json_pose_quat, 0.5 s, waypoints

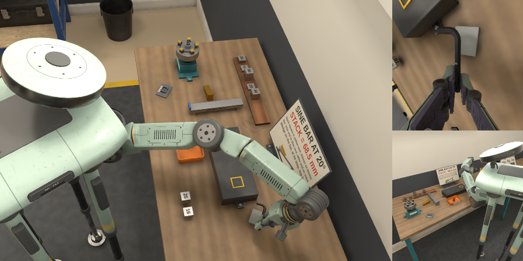R 479 -515 89, -21 35 -91, 48 -78 -41, 7. Base. Camera -78 -749 1329, 40 43 -81, 78 -62 6
{"arm": {"position": [0.479, -0.515, 0.089], "rotation": [0.202, -0.941, -0.265, 0.054], "gripper": 0.007}, "base": [0.000, 0.000, 0.000]}

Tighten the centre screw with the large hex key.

{"arm": {"position": [0.513, -0.428, 0.166], "rotation": [0.076, -0.933, -0.350, 0.027], "gripper": 0.000}}
